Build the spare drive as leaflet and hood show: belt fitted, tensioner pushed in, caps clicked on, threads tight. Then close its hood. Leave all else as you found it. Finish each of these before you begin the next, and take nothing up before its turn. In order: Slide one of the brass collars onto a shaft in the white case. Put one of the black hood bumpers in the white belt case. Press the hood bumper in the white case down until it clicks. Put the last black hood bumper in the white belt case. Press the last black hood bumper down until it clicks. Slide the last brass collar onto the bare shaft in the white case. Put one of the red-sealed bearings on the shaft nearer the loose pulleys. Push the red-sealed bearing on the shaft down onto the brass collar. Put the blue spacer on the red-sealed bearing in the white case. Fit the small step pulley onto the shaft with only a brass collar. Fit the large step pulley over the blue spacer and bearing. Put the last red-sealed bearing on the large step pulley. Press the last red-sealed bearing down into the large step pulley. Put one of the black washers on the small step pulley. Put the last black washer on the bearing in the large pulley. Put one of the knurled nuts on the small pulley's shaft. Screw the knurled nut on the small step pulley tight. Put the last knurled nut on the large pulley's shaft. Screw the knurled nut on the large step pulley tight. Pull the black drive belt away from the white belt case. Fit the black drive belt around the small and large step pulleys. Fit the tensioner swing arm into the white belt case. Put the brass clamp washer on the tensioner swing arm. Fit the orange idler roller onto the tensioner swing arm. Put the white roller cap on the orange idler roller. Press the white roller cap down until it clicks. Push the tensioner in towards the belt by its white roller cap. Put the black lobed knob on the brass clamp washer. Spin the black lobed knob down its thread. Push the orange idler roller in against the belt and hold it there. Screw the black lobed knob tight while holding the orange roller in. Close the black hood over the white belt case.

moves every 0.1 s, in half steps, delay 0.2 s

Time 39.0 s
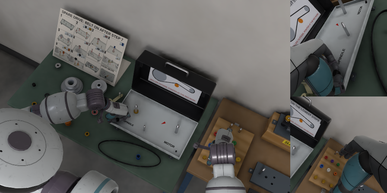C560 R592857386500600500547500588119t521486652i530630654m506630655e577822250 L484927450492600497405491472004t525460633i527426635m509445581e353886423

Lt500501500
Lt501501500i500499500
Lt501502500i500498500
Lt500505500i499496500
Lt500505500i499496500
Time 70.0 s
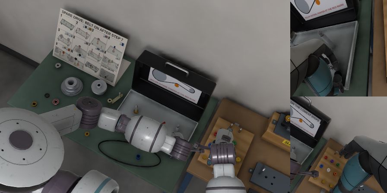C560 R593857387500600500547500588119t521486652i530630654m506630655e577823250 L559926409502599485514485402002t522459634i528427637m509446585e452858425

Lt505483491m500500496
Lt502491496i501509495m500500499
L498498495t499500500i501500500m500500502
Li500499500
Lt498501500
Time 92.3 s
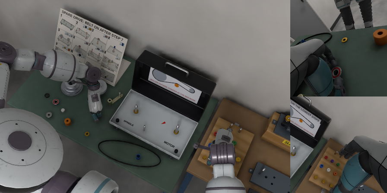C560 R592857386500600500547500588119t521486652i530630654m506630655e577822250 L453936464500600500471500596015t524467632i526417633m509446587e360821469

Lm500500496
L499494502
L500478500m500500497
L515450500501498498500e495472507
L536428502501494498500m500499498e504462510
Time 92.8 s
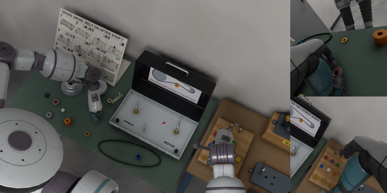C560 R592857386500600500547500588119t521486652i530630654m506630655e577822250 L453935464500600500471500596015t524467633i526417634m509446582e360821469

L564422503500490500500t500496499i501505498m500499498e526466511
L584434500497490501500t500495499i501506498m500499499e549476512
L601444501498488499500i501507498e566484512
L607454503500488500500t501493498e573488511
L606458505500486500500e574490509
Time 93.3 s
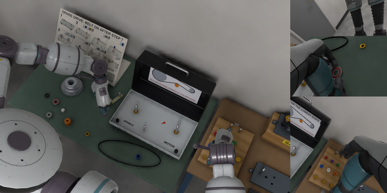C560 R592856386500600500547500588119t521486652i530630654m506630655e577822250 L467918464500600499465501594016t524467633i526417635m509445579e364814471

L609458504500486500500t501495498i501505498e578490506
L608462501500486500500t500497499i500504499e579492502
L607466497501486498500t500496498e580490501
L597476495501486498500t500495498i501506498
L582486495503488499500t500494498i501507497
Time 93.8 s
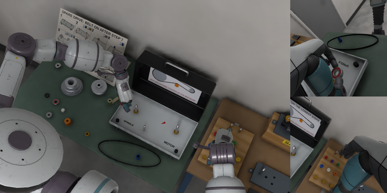C560 R592857386500600500547500588119t521486652i530630654m506630655e577822250 L491909465499600499455500589016t524467633i526417635m509445579e384811473

L551496497503492499500t500493498i501508497
L520498499501496498500
L500500500t501494498i501506497
Lt501497499i501504499
Lt501498499i501503499
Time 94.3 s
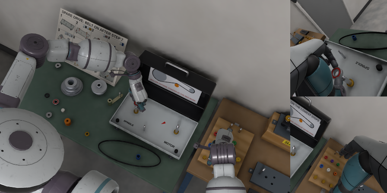C560 R592857386500600500547500588119t521486652i530630654m506630655e577823250 L509905464500600500448500585016t524467633i526417635m509445579e397811472

Li500503499
hold
L500516500m500500501
L499534502e510516496
L499544502e511520494
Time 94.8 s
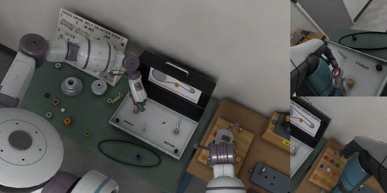C560 R592857386500600500547500588119t521486652i530630654m506630655e577823250 L508905464500600500448500585016t525467633i526417635m509445579e396811472

L499538502t500498500
L500524500t500499500i500501500
Lt500500499i500499500
Lt500500499
L501502498t500501500i500499500
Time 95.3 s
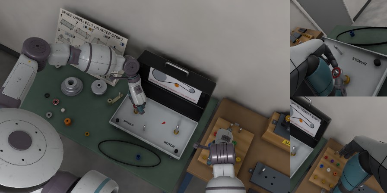C560 R592857386500600500547500588119t521486652i530630654m506630655e577822250 L508914464500600500448500585017t525468633i526417635m509445580e398815471

Lt500502500i500499500
Lt500503500i500497500
Lt500507501i499494500m500501502
Lt500507500m500501507
Lt499504500m500501509
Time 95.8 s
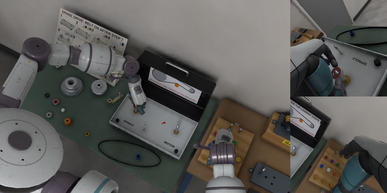C560 R592857386500600500547500588119t521486652i530630654m506630655e577822250 L508914464500600500448500585021t525471633i525413635m509445580e398815471

Lt500501500m500500508
Lt500499500i500499500m500500506
Lm500500504
hold
hold
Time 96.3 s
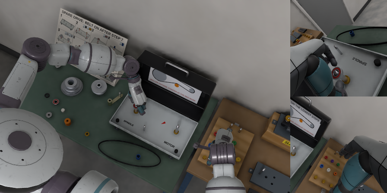C560 R592857386500600500547500588119t521486652i530630654m506630655e577822250 L508914464500600500448500585028t524476633i525409635m509446590e398815471

hold
hold
hold
L500498500
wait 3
L500492500
L500484500t500498500i500502500
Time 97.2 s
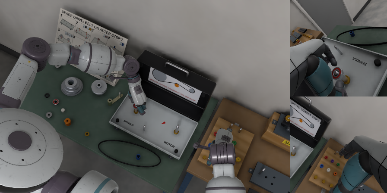C560 R592857386500600500547500588119t521486652i530630654m506630655e577822250 L508913464500600500448500585028t524475633i525408635m509446592e398815471

L501480503
L501484503t500491498i501509497m500500498
Lt500499500i500501500m500500501
Lt500494499i501506499m500500499
Lt500503501i500497501m500500501
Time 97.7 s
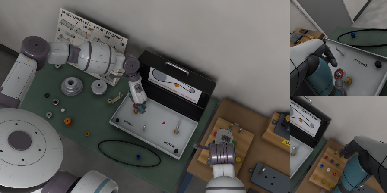C560 R592857386500600500547500588119t521486652i530630654m506630655e577822250 L509910464500600500448500585020t524470632i525414634m509446592e398814471

Lt500500501i500502501
L500498500t500498501i500504501
Lt500493500i501508500
Li501505500
Lt500497500i501505500
hold
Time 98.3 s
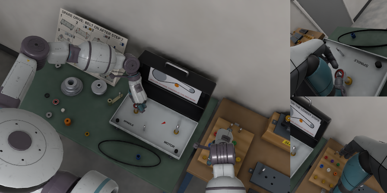C560 R592857386500600500547500588119t521486652i530630654m506630655e577822250 L509909464500600500448500585013t524466633i526420635m509446592e397813471

Lt500499500
Lt500498500
Lt500497500
Lt500500499i500502499
Lt501494497i501507497m500500498
Lt499500500i499500500m500500501
L500508500t500495499i500503499m500500499
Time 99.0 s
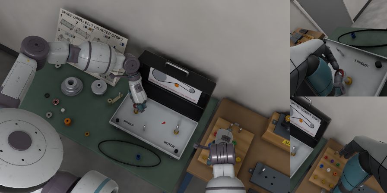C560 R592857386500600500547500588119t521486652i530630654m506630655e577822250 L509910464500600500448500585007t524462633i527423635m509446592e397813471

L500522500t499501502i499496502m500500501
L500534500t500501501e510514498
L500538500
L500546500i499496502
L500554500i499495503
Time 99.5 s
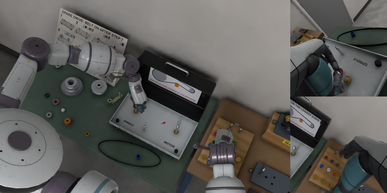C560 R592856386500600500547500588119t521486652i530630654m506630655e577822250 L509912465500600500448500585002t524458632i527426633m509446592e398815471

L500558500t500503503i499495504
L500556500i499494505
L498556499t499504504
L498554499i498493505e512524492
L498546499t499505505i498492505
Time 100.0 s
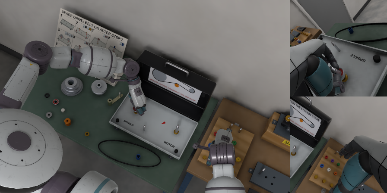C560 R592857386500600500547500588119t521486652i530630654m506630655e577823250 L509919465500600500448501585002t525459631i527426633m509446592e400820470

L500534500t499505505i498492506
Li498491506m500499501
Lt499506506i498490507
Li497490507
Li497489507
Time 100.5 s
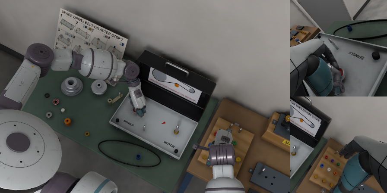C560 R592857386500600500547500588119t521486652i530630654m506630655e577822250 L509923464500600500448501585003t524459631i527426633m509446593e401822469

L498540499t499507506i497489508
L500544500i497488508
Li497487508
Lt499508507
Li497486509
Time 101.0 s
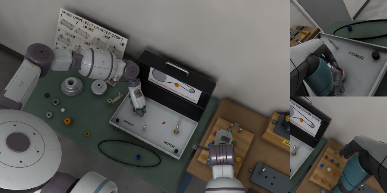C560 R592857386500600500547500588119t521486652i530630654m506630655e577822250 L509923465500600500448501585003t524458632i527426633m509445593e401822469

Lt498509507i496485509m500501500
hold
L498532499t498510508i496484510
L500506500i496483510m499500499
L500494500t499515507i496479509
L500494500t500518504i496476505
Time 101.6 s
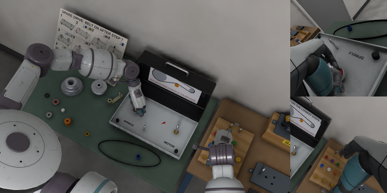C560 R592857386500600500547500588119t521486652i530630654m506630655e577822250 L509923464500600500448500585003t524459633i527425634m509446594e401822469

L499496502t500517502i500498496
Lt501505498i502509494m501500500
Lt501493495i502512494
Lt501490495
hold
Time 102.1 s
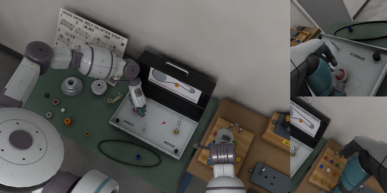C560 R592856386500600500547500588119t521486652i530630654m506630655e577823250 L509921465500600500448500585031t523477639i524406640m508446593e400820470

Li500501500
Li500501500
L499506497
L497510497
hold
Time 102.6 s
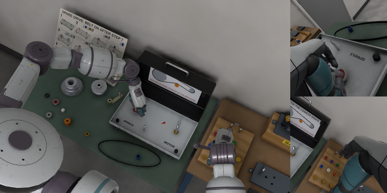C560 R592856386500600500547500588119t521486652i530630654m506630655e577823250 L509921465500600500448500585016t524467633i525416635m509446593e400820470

hold
hold
hold
L498470499t500502500i500498500e497474507
L500436496e488454512
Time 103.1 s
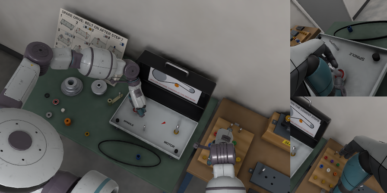C560 R592856386500600500547500588119t521486652i530630654m506630655e577823250 L509922464500600500448500585016t524468633i525416635m509446593e400821469

L506416474500498500500e486444514
L513432443497496501500e492456508
L520460415497496501500e502468505
L523484401499496502500e513480501
L521512392e520496498
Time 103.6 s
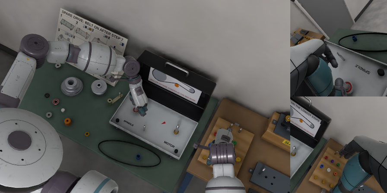C560 R592856386500600500547500588119t521486652i530630654m506630655e577823250 L510906457500600500446500584019t524470633i525414635m509446593e397811472

L519518391498498499500e526500495
L515524391e530502495
L510528392498502499500e535504493
L511528390e541506491
L511524394501504498500e543504490
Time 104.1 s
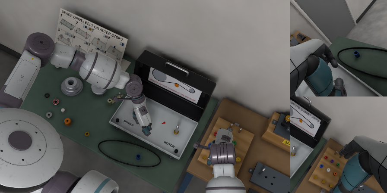C560 R592856386500600500547500588119t521486652i530630654m506630655e577822250 L515909430499600500444500583019t524470633i525414635m509446593e403808471

L510526409501504498500e543506490
L506528429498504499500e537510489
L503518460498504499500e520508493
Le506506496
hold
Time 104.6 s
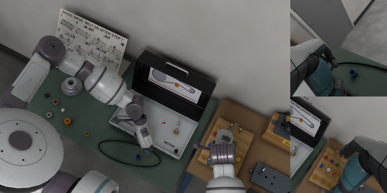C560 R592857386500600500547500588119t521486652i530630654m506630655e577823250 L517916408500600500447500585019t524470633i525414635m509446593e414808469

hold
L500500500
hold
hold
L502498501
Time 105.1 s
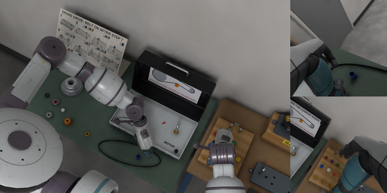C560 R592857386500600500547500588119t521486652i530630654m506630655e577822250 L517916407500600500448500585019t524470633i525414635m509446593e415809468

L502496501
hold
hold
hold
L492520492
L485542483
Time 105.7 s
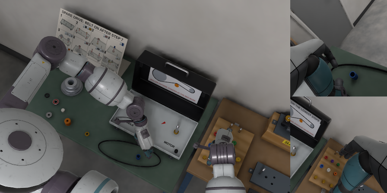C560 R592857386500600500547500588119t521486652i530630654m506630655e577822250 L517916407500600500448500585019t524470633i525414635m509446593e415809468

L479560476e504530495
L481562477e505530493
L487552484e505526493
L493542491
L497530497
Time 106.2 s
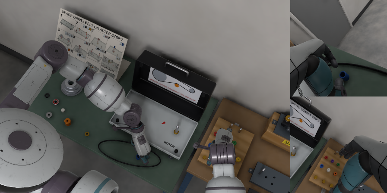C560 R592857386500600500547500588119t521486652i530630654m506630655e577823250 L513927403500600500448500585019t524470633i525414635m509446593e416814467

L498526499
L500516500
L500508500
hold
Lt500498500i500502500
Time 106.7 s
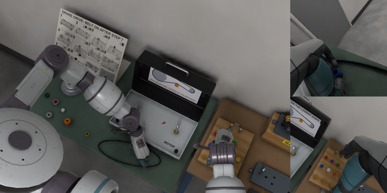C560 R592857386500600500547500588119t521486652i530630654m506630655e577823250 L513934402500600500448500585019t524470633i525414635m509446593e416820466

Lt500495500i501505500
hold
Li501505500
Lt500498500i500505500
Li500505500
Lt500498500i500505500
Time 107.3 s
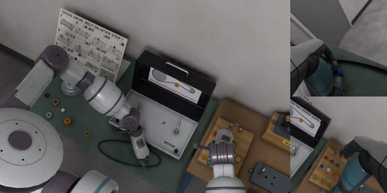C560 R592857386500600500547500588119t521486652i530630654m506630655e577823250 L513934402500600500448500585012t524465633i526420635m509446593e416820466

Lt500497500i501505500
Lt500500499i500501499
Lt500497498i501503498m500500497
Lt501494496i501506496m500501496
Lt501493497i501507497
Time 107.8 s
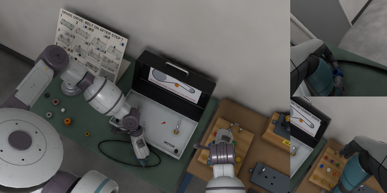C560 R592857386500600500547500588119t521486652i530630654m506630655e577823250 L513934402500600500448500585008t524464634i527425636m509446593e416820466

Lt501492498i501508497m500500496
Lm500500496
Lm500500496
Lm500500496
Lm500500496
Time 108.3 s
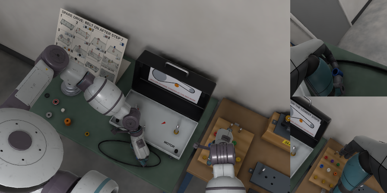C560 R592857386500600500547500588119t521486652i530630654m506630655e577823250 L513934402500600500448500585006t524462633i527425635m509446586e416820466

hold
L500492500m500499497
L500480500
L498460510500498500500
L496444524500494500500m500499498e483454515
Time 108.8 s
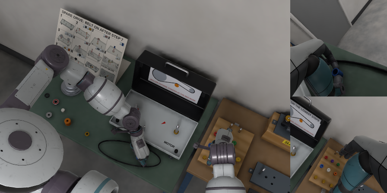C560 R592857386500600500547500588119t521486652i530630654m506630655e577823250 L513933402500600500448500585007t524462633i527425635m509446581e416820466

L495436550499492502500e471450518
L493440575501492503500
L489450590498492504500
L487458599499490502500e447484513
L490462602499490502500e450484510
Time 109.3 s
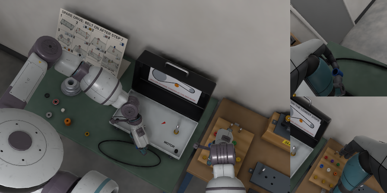C560 R592857386500600500547500588119t521486652i530630654m506630655e577823250 L511919414499600500444499583007t524462633i527425635m509444578e410810470

L493462601500488500500e458482508
L493466601500488500500e460488507
L494468604500488500500e465490507
L496466604502488501500e470492505
L496470604503486499500e472494504
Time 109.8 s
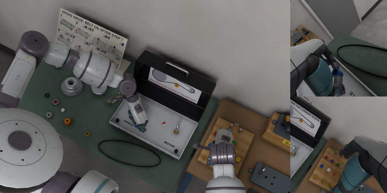C560 R592857386500600500547500588119t521486652i530630654m506630655e577823250 L509909439499600499436500577007t524462633i527425635m509444578e397806473

L497478596501486498500e480496502
L499490582501488498500e487502501
L499498554e496504500
L500502526
hold
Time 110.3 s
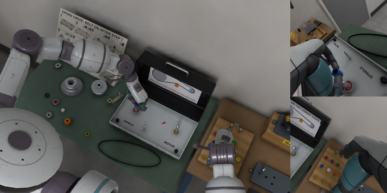C560 R592857386500600500547500588119t521486652i530630654m506630655e577823250 L509904463500600499428501569007t524462633i527425635m509444578e391806473

hold
L500500500500498500500
hold
L500502500
L501512498
